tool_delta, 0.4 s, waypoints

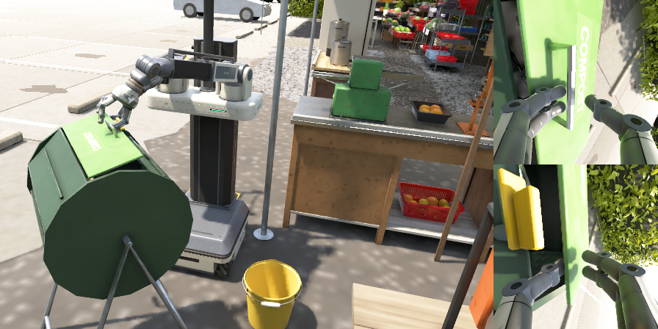R -533 496 1457, -64 47 -61, -40 -88 -25, 17, tips 0 -18 145, 12 16 146, -12 16 147. L -462 470 1287, -55 77 -33, -66 -64 -39, 24, tips 0 21 146, 12 -20 146, -12 -20 146. Camera 1570, 2 42 91, 100 -6 0

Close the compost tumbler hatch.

R500500500500500500505t500498500i500503500m500503500 L500500500500500500487t500492500i500506500m500506500
